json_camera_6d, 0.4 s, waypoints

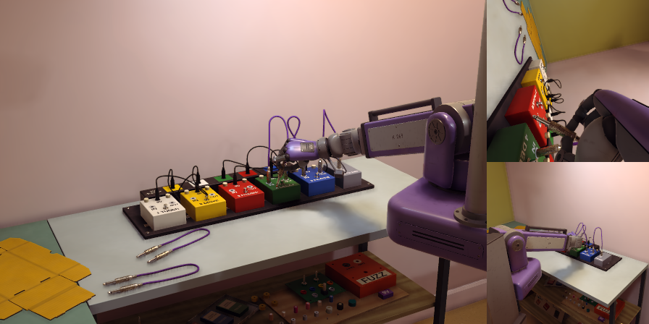R 109 20 1937, -56 48 68, -83 -29 -48, 0, tips 18 36 104, 19 58 104, 7 32 70, -8 29 65, -17 31 57. Base. Camera 797, -2 -94 -34
{"arm": {"position": [0.109, 0.020, 1.937], "rotation": [0.037, 0.829, -0.558, -0.831, -0.285, -0.478], "gripper": 0.000, "thumb": [0.018, 0.036, 0.104], "index": [0.019, 0.058, 0.104], "middle": [0.007, 0.032, 0.070], "ring": [-0.008, 0.029, 0.065], "little": [-0.017, 0.031, 0.057]}, "base": [0.000, 0.000, 0.000]}

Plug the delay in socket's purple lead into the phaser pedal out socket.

{"arm": {"position": [0.083, -0.024, 1.940], "rotation": [0.099, 0.832, -0.547, -0.923, -0.129, -0.363], "gripper": 0.000, "thumb": [0.021, 0.053, 0.093], "index": [0.023, 0.041, 0.092], "middle": [0.007, 0.032, 0.070], "ring": [-0.009, 0.029, 0.063], "little": [-0.017, 0.031, 0.057]}, "base": [0.000, -0.001, 0.000]}
